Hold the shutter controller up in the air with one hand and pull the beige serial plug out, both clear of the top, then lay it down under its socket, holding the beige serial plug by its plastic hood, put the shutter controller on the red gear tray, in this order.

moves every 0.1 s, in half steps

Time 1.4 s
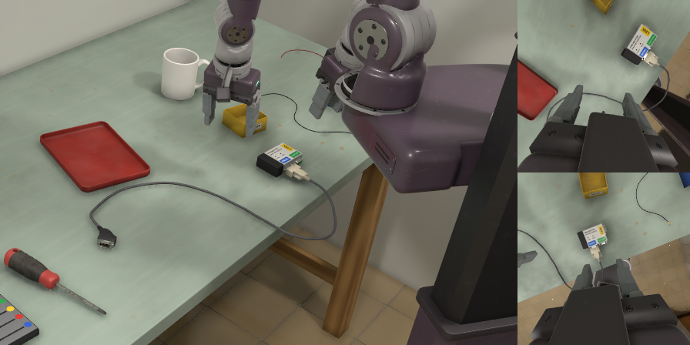C534 R563709614481597517573502568045e604591594 L520718602509598515593497464074e528593580

R495508467509482507500 L574556533512534497500
R497506471509484507500 L569552532513534499500
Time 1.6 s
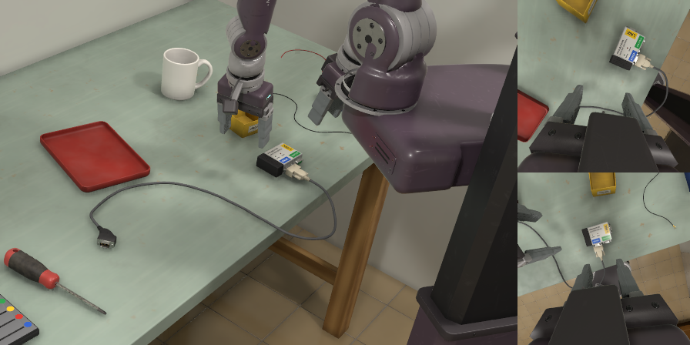C534 R562710611478596519569501572045e606593591 L527724606512598517588497452074e533599582

R497504476507486506500 L562548531511530500500
R499504481506490504500 L553538524508524499500
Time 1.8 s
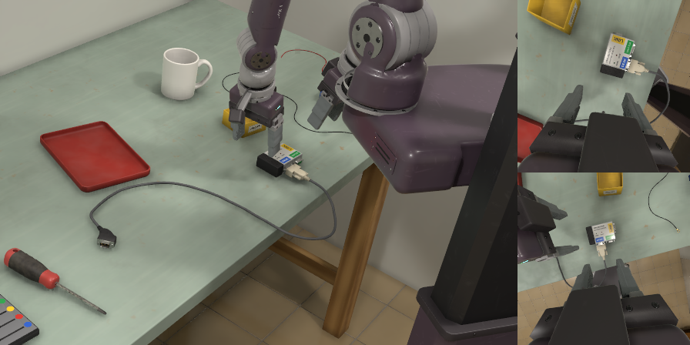C534 R561710608475595521565501576045e609595588 L534730609514597518582499443074e537606583

R498502486503494503500 L539526517507518497500
R500500489503496501500 L523516510506510498500
